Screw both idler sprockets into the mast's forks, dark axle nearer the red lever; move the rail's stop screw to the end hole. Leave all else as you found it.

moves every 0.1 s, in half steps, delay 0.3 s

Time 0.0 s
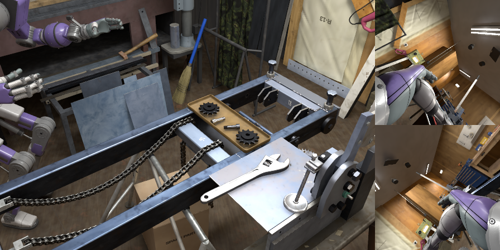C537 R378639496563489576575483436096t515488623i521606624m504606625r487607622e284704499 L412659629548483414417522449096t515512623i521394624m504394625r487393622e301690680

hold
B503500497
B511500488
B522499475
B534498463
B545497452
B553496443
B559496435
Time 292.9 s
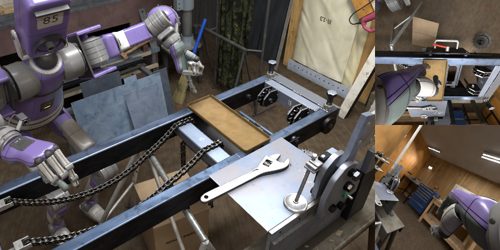C537 R435642387553580472571440463016t515525624i516569625m507544574r490540566e335665417 L513653528593515465522404516000t533422595i521356596m506460564r490462559e473649612

L491496501
hold
hold
hold
Lt500502502i500502502
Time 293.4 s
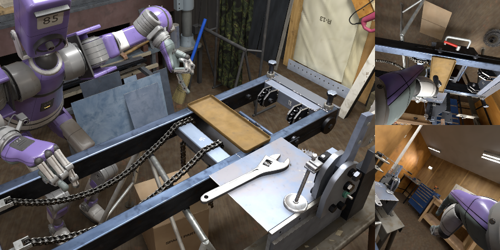C537 R435642387553580472571440463016t515525624i516569625m507544574r490540566e335665417 L507651529596508472518408535000t533422595i521356596m506460564r490462559e471650614

Lt499515515i500509511m500502512r500502505
Lt494545531i500521520m499490541r500501527
Lt489571528i500530523m499459557r498479555
Lt486571513i500529518m498435545r497444556
Lt487549499m499445520r498432533
Lt492524495
Lm500490499r500479498
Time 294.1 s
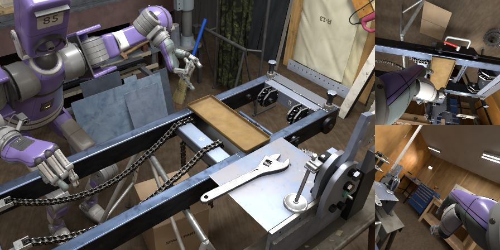C537 R435642387553580472571440463016t515525624i516569625m507544574r490540566e335665417 L507651529596508472518408535034t528462624i521376615m505451606r490464589e471650614

Lr500492499
hold
Lt500501500
hold
hold
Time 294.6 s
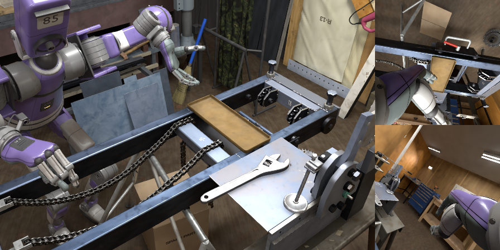C537 R435642387553580472571440463016t515525624i516569625m507544574r490540566e335665417 L507651529596508472518408535096t515511623i521394624m504395625r488395622e471650614

hold
hold
hold
hold
hold
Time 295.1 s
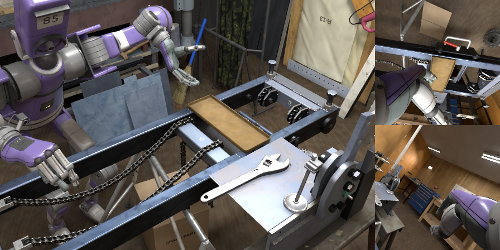C537 R435642387553580472571440463016t515525624i516569625m507544574r490540566e335665417 L507651529596508472518408535096t515512623i521394624m504394625r488393622e471650614

hold
hold
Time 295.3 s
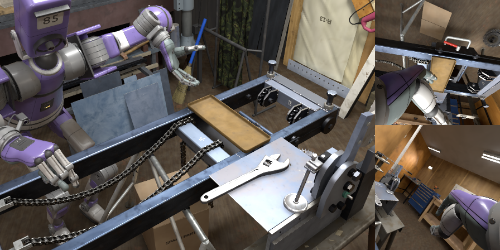C537 R435642387553580472571440463016t515525624i516569625m507544574r490540566e335665417 L507651529596508472518408535096t515512623i521394624m504394625r488393622e471650614

hold
hold
hold
hold
hold
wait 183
done
